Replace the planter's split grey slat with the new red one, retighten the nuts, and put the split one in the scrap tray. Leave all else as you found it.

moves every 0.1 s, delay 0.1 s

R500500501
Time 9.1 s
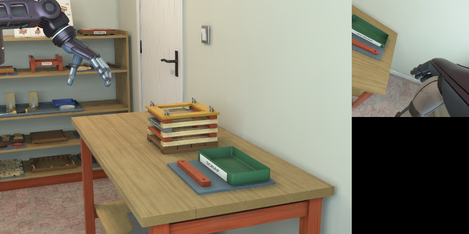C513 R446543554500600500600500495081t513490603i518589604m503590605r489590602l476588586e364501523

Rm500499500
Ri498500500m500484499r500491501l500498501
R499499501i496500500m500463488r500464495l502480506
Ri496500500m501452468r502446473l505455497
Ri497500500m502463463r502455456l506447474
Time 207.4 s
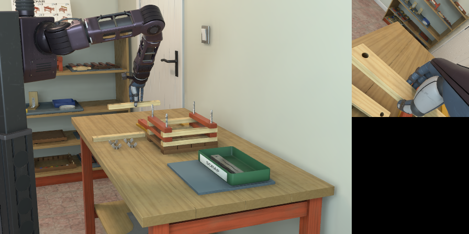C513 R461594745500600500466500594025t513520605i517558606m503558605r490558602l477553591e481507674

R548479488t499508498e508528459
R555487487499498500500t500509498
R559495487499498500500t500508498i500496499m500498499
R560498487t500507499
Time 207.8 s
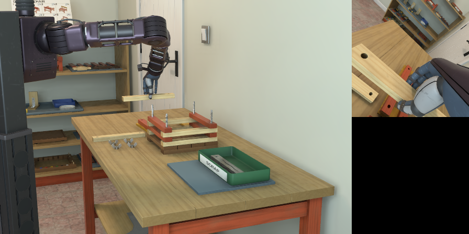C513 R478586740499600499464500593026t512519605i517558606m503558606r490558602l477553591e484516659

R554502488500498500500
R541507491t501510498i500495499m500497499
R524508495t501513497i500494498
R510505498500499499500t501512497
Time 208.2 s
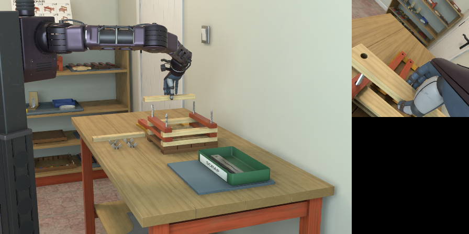C513 R499587736498600499462500593026t512519605i517558606m503558605r490558602l477553591e484522658

R502501499i500494499
Rt501513497i500493499
Rt501515496i500491498m501496499
Rt501516496m501495499r500498499
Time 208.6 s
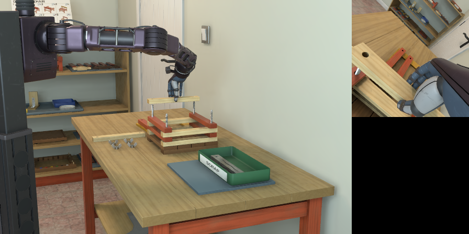C513 R502588735499600499461501592026t513520604i518558606m503558605r490558602l477553591e484524659

R498499501500502499500t501515497
R498500502501503498500t501514497i500492498m500496499
R498502501t500513497r499499500
R498504500t500512497i500494498m500497499
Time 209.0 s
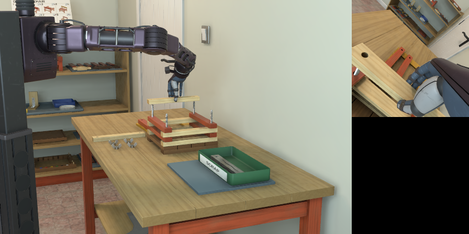C513 R501588735500600499463501593025t513520605i518558606m504558605r490558602l477553591e484523659

R499506500500501500500t500510498i499494499e500500502
R499505500t500509498i499495499m500498499
R499503500m500497499
hold
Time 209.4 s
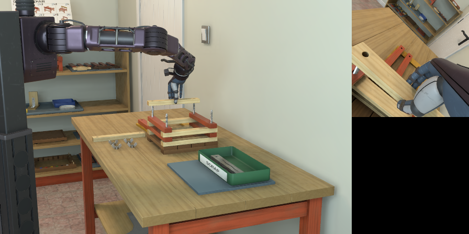C513 R502591735500600500465501594026t513520605i518558606m504558605r489558602l477553591e484524659

hold
hold
R498506500t500510498i500494499r501499500
R498514500
R499522500500499500500
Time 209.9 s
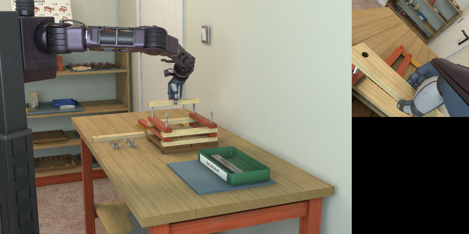C513 R501592735500600500465501594026t513519605i517558606m503558605r489558602l477553591e484524660

R499524500
R499520500
R498514500t500507499i500496499m500498500
R499507500t500502500i500499500m500499500r500499500
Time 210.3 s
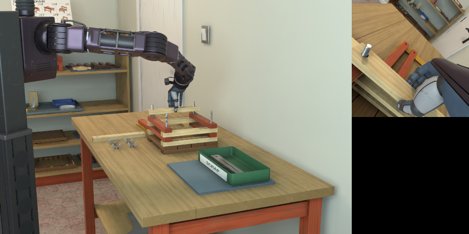C513 R501600735500600499464501593026t513520605i518558606m503558605r490558602l477553591e484529662

Rt500499500i500501500m500501500r500501500l500501500
Rt500497500i500503500m500503500r500504500l500504500
Rt500495500i500505500m500506500r500506500l500506500
Rt500490499i500511499m500510499r500510500l499514501
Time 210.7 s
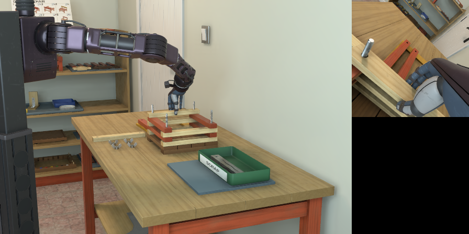C513 R501602736500600500464500593029t513517605i518559606m503559606r490559602l477554591e484531662

Rt500493500i500509500m500508500l500514500
Ri500505500l501509500
Ri500501500l501505499
hold
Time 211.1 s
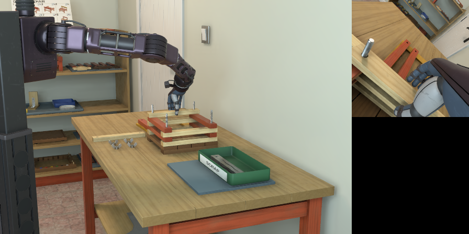C513 R501602735500600500464500593047t513509605i518569606m503568605r490568602l477568592e484530662

Rt500501500
Rl500501500
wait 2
R498491500
R498482500
R498471499e502484492
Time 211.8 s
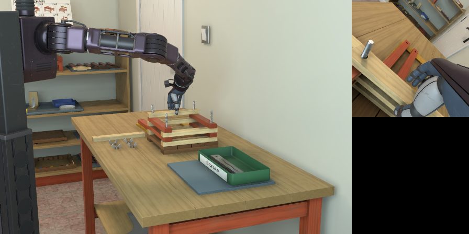C513 R501601736500600500464501593046t513510605i518569605m503569606r490569602l477571591e484530662

R496465499e502481491
R488466500e502479489
R476473500e501482487
R459484500500501501500
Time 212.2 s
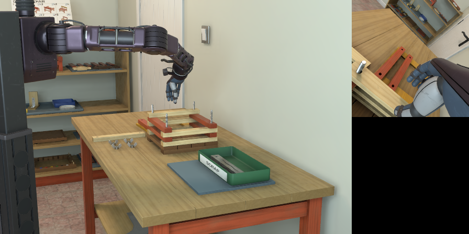C513 R499589735500600500464500593046t513510605i518569605m503569606r490569602l477571591e484523659

R445492500
R437498499e499484491
R435500499500500500500e499486498
R436502500e500496501
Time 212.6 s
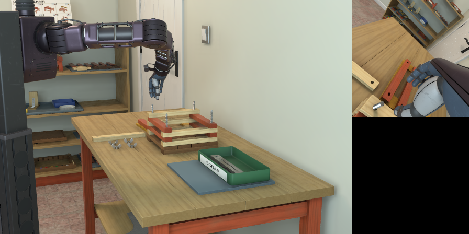C513 R479586735500600500465500594046t513510605i518569605m503569606r490569602l477571591e484517654

R439506500500501500500e500506506
R449518500e501512511
R459534500
R467547500
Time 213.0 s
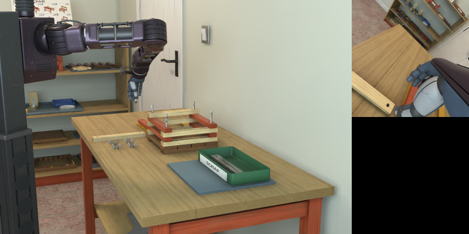C513 R458590736501600500466501594046t513510605i518569605m503569606r490569602l477571591e484518656

R472555500
R475555500
R477552500
R482541500
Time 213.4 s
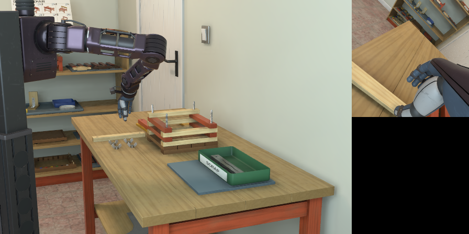C513 R447611736500600499466501594046t513510605i518569605m503569606r490569602l477571591e483531663

R488528500
R494513500
hold
hold
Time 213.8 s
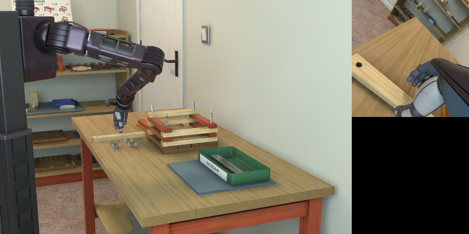C513 R443621736500600500466500594046t513510605i518569605m503569606r490569602l477571591e481542666

hold
R499500500
hold
R499504500500501500500
R499508500
R499512500
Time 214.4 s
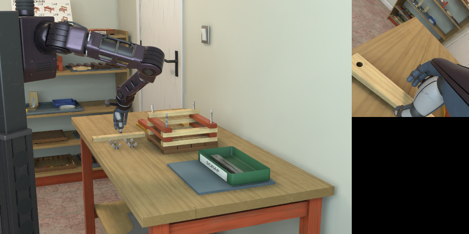C513 R443621736500600500466500594046t513510605i518569605m503569606r490569602l477571591e481542665

R499514500t500506500i500494500m500494500r500494500l500493500
R499514500t500512500i500488500m500488500r500488500l500488500
R499512500t500504500i500498500m500498500r500494500l500494500
R499507500t501518496i500491498m500495498r500494500l500495500
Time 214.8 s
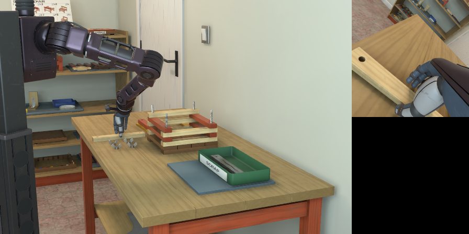C513 R443626736500600500467500594037t513514605i518564606m503564606r490564603l477565592e480546666

Rt500503499i500497499m500498499r500497500l500497500
Rt501518495i500487498m500492499r500493500l500493500
Rt503530488i499481495m500489498r500494498
Rt504539481i499478493m500489497r500493498
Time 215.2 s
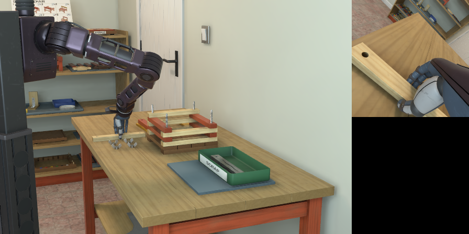C513 R443628736500600500467500594026t513520604i518559605m503560605r490559603l477559592e479547666

Rt504537482i499480493r500493498
Rt503533485r501495499l500498500
R499496500t502528489i500483495m501492498
R499490500t500522492i500486496m501494498r501496499
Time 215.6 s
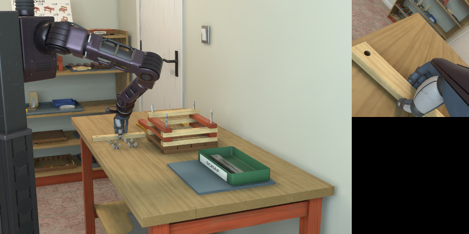C513 R443628736500600500467500594024t514522604i517559605m503558605r489558603l477555592e479547666

R499484500t499517495i500489498m501495499r500497499
R499480500t498512497i500492498m500496499r500498499
R499482500t498508498i500494499m500498499
Rt498506499i500495499r500499500
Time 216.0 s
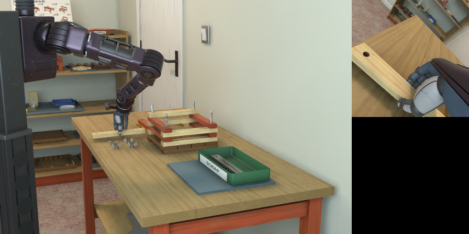C513 R443623736500600500467500594025t514521604i518559606m503558605r489558602l477554592e480544665

Rt498505499i500496499
Rt499509498
Rt500514497i499494499
R499498500t501517495i499493498m500497499r500498499e501496502
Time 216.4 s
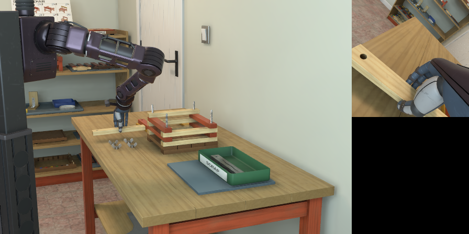C513 R443621736500600500467500594026t512519605i518558605m503558605r489558603l477554592e481542665

R500492500t501520494i499491498m500496499r500497499
R502483499t501518495
R505468496t501517495m500495499
R508455494t501516496
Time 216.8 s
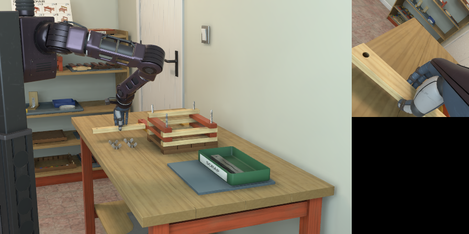C513 R444618736500600500466500594025t513521604i517559606m503559605r489558603l477554592e482540665

R510446493t500515496
R511443493
R515446491t500514496m501496499e503462477
R519454488i500491498r501498499
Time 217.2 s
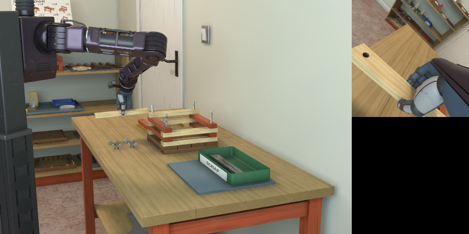C513 R448599733500600500467500594025t513521604i517559606m503559605r489558602l477554592e484527658

R530470482t499513497i500492498
R540484476499500501500
R549494471r500499500
R551498470t500514496
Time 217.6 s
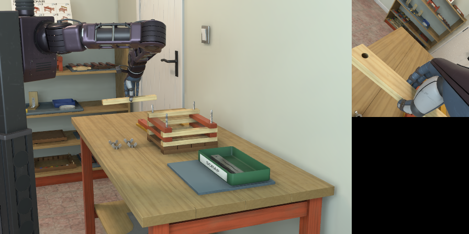C513 R459586726500600500467500594025t513520604i517558605m504559605r490558602l477554592e483518645

R552500470
R551500470
R551499470
R551499470499500500500t501517496i500491498
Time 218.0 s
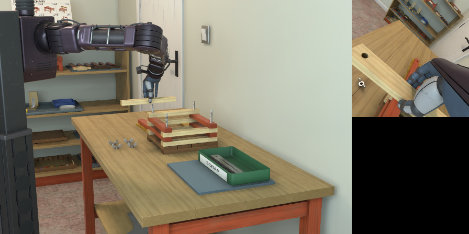C513 R479586714499600500467500594025t512520604i517558605m504559605r490559602l477554592e480520632

R552499470t501518495r500498499
R551500470m500495498
R551499470499500499500t501516495
R549500471t501515496r500499500
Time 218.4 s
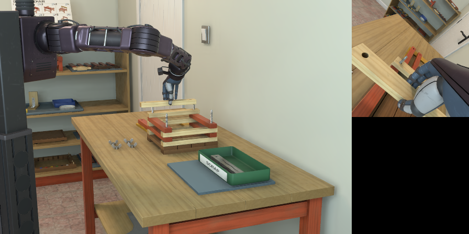C513 R499585702498600499467500594025t513521604i517559605m504559605r489559602l477554592e478522627

R540504477m500496499
R528508484
R514507492
R505503497i500491498
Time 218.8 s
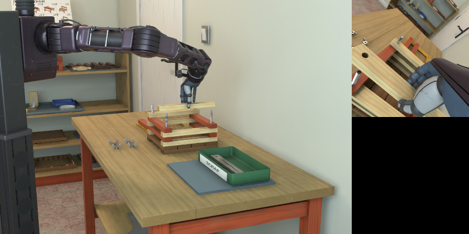C513 R515587693498600499467501594025t513521604i517559606m504559605r489559602l477554592e479523630

hold
hold
hold
Rt500514497
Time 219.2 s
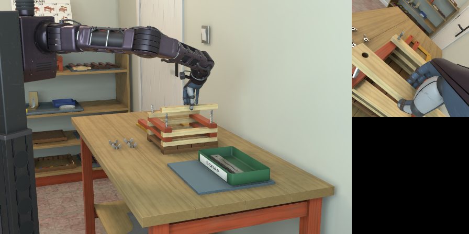C513 R516588692499600498467501594025t513521604i518559606m503559605r489559602l477554592e479523631

Re502495504
R499499501
Rt501513497i500492498
Rt501512497
Rt501511497i500493498
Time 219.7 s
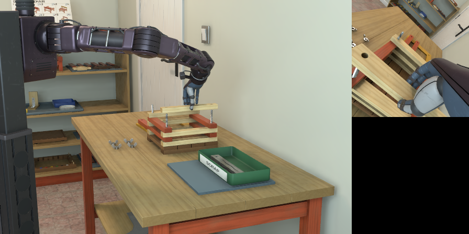C513 R516588692499600498467501594025t513521605i518558606m503559605r489559602l477554592e479523631

hold
Rm500497499
R499500500500499500500t501514496i500492498m500496498
R499501500501498500500t501518495i499490498m500495498r500498500
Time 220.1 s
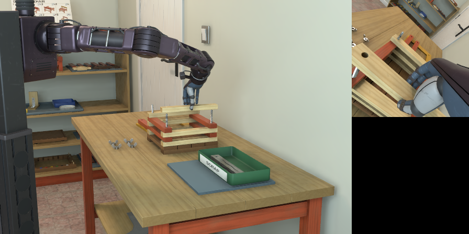C513 R516588692499600498467501594026t513520604i518558605m503559605r489559602l477554592e480523631

R499503500t501520494i499489497
R499505500t501521493i499488497m500494498
R499505500r500497499
R499505500t501520494
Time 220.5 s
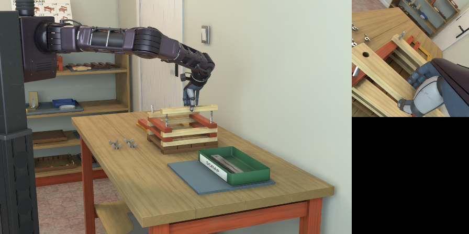C513 R516590692499600499465501594025t513521604i517558605m503559605r489559603l477554592e480524631

R499503500t501519494
hold
Rt501517495i500489497r501498500
Rt501515496i500490498m500495499
Rt500515496i500491498
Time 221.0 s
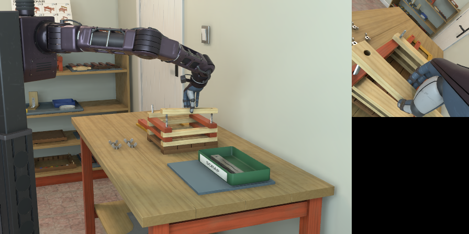C513 R516591692499600499465501594025t513521604i517558605m503559605r489558602l477554592e480524632

R499498500t500514497
R499495500t500513497m500496499
R499492500t500512497i500492498
R498491500501499498500t500512497i500493498
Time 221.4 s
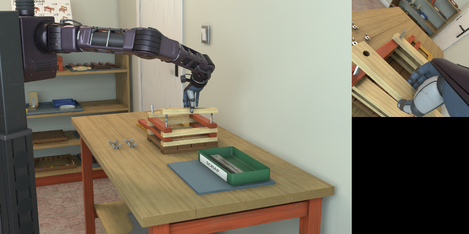C513 R516590692499600499465501594025t513520605i518558605m503558605r490558603l477554592e480524632

R498492500501499497500t500511498m500497499r500499500
R498494500502498496500
R498497501501499496500t500513497
Rt501514496r500498500
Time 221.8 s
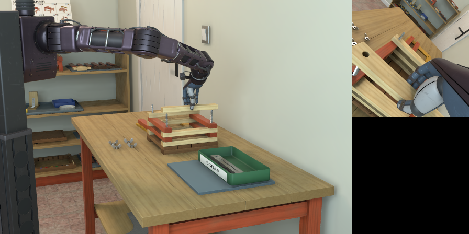C513 R516588692502600500464501593026t513520605i518558605m503558605r490558603l477554592e479523630

R499499501500500499500
R499499500m500496499
Rt500515496i500491498m500495498r500497499
Rt501519495i500489498m500494498r500496499
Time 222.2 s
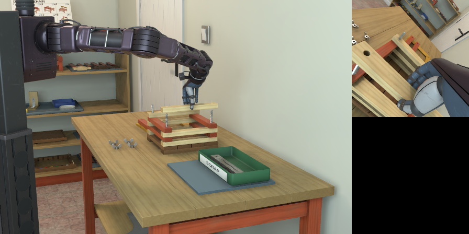C513 R516587692504600501464501593025t513521604i518559605m503559605r490558603l477554592e479523629

R499501500t501519494i500489497
R499503500r500497499
R499505500t500517495m501495498
R499506500t500516496i499491498
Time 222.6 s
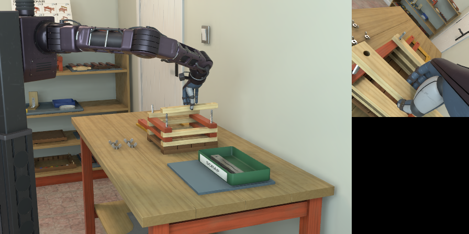C513 R516588692504600501464501593025t513521604i518558605m503558605r490557603l477554592e479523629

R499506500r500499500
R498505500t500516496m500496499
Rt500515496
R499501500
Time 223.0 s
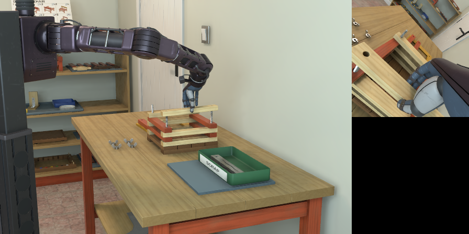C513 R516591692504600501464501593025t513520604i517558605m503558605r490558603l477554592e479524630

Rt500514497i500492498r500498499
Rt500513497
Rm500496499
R498503501500500501500r500499500
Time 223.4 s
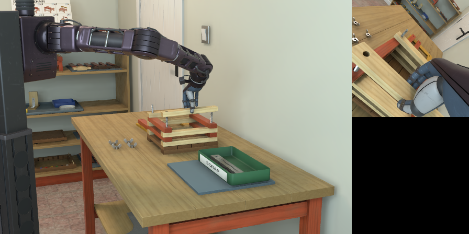C513 R516591692504600501464501593025t513520605i518558605m503558605r490558603l477554592e479524630

R498509500t500513497i500493498
R499517500
R499523500499499501500
R499523501
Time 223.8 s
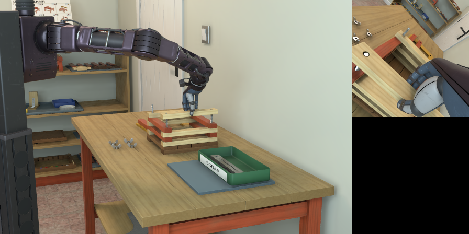C513 R516594692503600501464500593025t513520605i518558605m503558605r489558603l477554592e480525631

R499518501499500501500t500515496i500492498
R499511500t500508498i500496499m500498499r500499500
Rt500499500i499500500m500499500r500500499
Rt500498500i500502500m500502500r500502500l500502500
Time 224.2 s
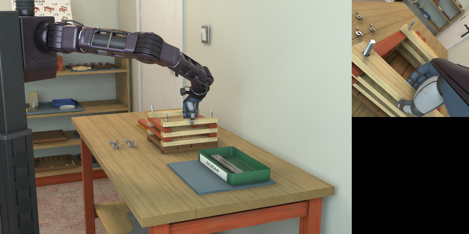C513 R516602692502600500463501593026t513520604i518558605m503558605r489558603l477554592e480528635

Rt500496500i500504500m500504500r500505500l500505500
Rt500490500i500511500m500511500r500512500l500515500
R499499501i500509500m500509500r500510500l500514500
Rt500494500i500506500l500511500
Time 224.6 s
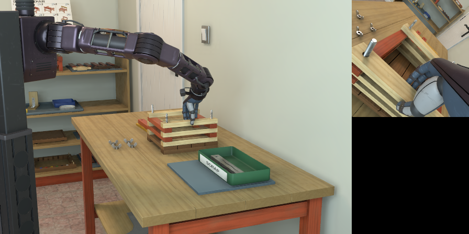C513 R516602692502600500463501593035t513516605i518563605m503563605r489563603l477559592e480528635

Ri500501500r500502500l500505500
hold
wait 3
R499491500
R499482500
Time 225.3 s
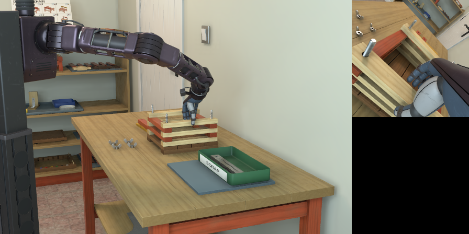C513 R516602692502600500463501593047t513509605i518569605m503569605r489570603l477571592e481528635

R499471500
R498465502500501500500
R495466510500505500500
R491473521500511500500
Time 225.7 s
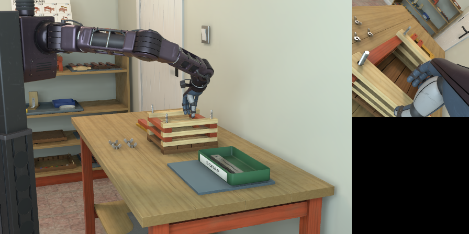C513 R516593692502600500464501593047t513509605i518569605m503569605r489570603l477571592e480525631

R485484537500520500500e501492500
R481493550500527500500e504492508
R478498557500531500500e507493517
R477500557501531501500e508493524
